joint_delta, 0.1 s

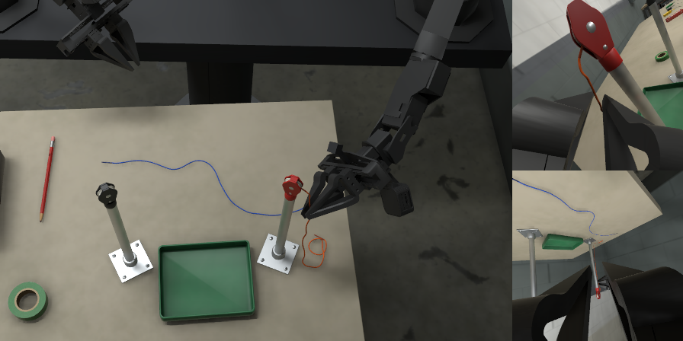R joints 51 -10 138 1 -10 -4, 328 -144 181, 56 68 -48, -79 61 -5, 14. L joints 23 28 89 131 28 -11, 628 147 235, 71 -69 -12, -48 -35 -80, 12. Camera 1031 22 1178, -45 4 -89, 1 100 4

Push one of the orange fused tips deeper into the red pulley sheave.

L498484530512508483500
